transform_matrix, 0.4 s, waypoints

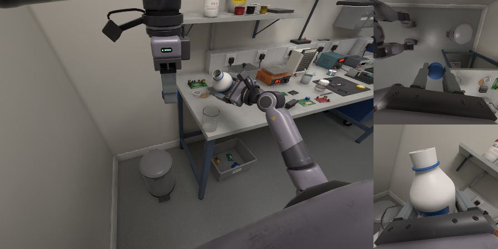R 608 -322 1044, 94 30 -14, 32 -68 66, 76. L 443 -85 1140, 0 0 -100, 99 -16 0, 36. Camera 138 -26 1320, 70 -23 -68, -31 -95 0
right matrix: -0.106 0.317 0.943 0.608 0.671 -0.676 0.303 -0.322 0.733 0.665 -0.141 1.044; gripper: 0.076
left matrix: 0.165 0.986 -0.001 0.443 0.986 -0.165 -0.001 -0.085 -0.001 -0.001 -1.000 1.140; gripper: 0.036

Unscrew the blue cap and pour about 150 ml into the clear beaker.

right matrix: -0.121 0.243 0.963 0.631 0.761 -0.600 0.247 -0.362 0.637 0.763 -0.112 0.977; gripper: 0.067
left matrix: 0.165 0.986 -0.001 0.443 0.986 -0.165 -0.001 -0.085 -0.001 -0.001 -1.000 1.141; gripper: 0.027
